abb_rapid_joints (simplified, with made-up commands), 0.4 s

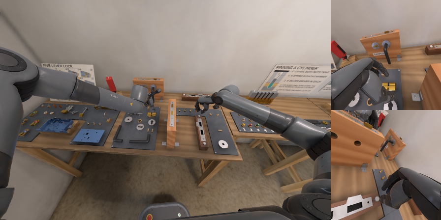R joints 37 69 -45 101 77 -47 -3, 620 -274 94, 0 0 -100, 80 60 0, 11, tips 17 33 124, 25 61 124, 6 61 125, -13 40 67. L joints 105 44 -125 100 53 -36 131, 655 38 121, 2 -33 -94, -94 -32 9, 27, tips 17 -16 123, 26 -76 125, 6 -44 75, -13 -40 67. Torso joints 705. Base. Camera 131 -6 613, 70 -5 -71, -7 -100 0
T_ROB_R: MoveAbsJ [37.3,69.4,-45.2,100.5,77.2,-47.1,-3.3], v10, fine, tool0;
T_ROB_R: g_MoveTo 11.4;
T_ROB_R: Set_thumb [17.1,33.1,123.7];
T_ROB_R: Set_index [24.8,61.3,124.2];
T_ROB_R: Set_middle [5.6,60.8,124.5];
T_ROB_R: Set_ring [-13.1,40.3,66.5];
T_ROB_L: MoveAbsJ [104.9,43.8,-124.7,100.4,53.2,-35.8,130.9], v10, fine, tool0;
T_ROB_L: g_MoveTo 27.0;
T_ROB_L: Set_thumb [17.2,-16.5,123.4];
T_ROB_L: Set_index [26.2,-76.0,124.9];
T_ROB_L: Set_middle [5.6,-43.9,74.9];
T_ROB_L: Set_ring [-13.1,-40.0,67.1];
Set_torso [705.2];
Set_base [0.0,0.0,0.0];

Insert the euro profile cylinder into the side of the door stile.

T_ROB_R: MoveAbsJ [37.3,69.4,-45.1,100.6,77.2,-47.1,-3.3], v10, fine, tool0;
T_ROB_R: g_MoveTo 11.6;
T_ROB_R: Set_thumb [17.1,33.4,123.9];
T_ROB_R: Set_index [25.2,61.4,124.1];
T_ROB_R: Set_middle [5.6,60.6,124.6];
T_ROB_R: Set_ring [-13.2,40.3,65.8];
T_ROB_L: MoveAbsJ [92.5,46.2,-123.6,89.2,37.8,-17.6,126.8], v200, fine, tool0;
T_ROB_L: g_MoveTo 27.4;
T_ROB_L: Set_thumb [17.2,-16.3,123.4];
T_ROB_L: Set_index [26.4,-76.2,125.0];
T_ROB_L: Set_middle [5.6,-43.4,74.9];
T_ROB_L: Set_ring [-13.1,-40.4,66.8];
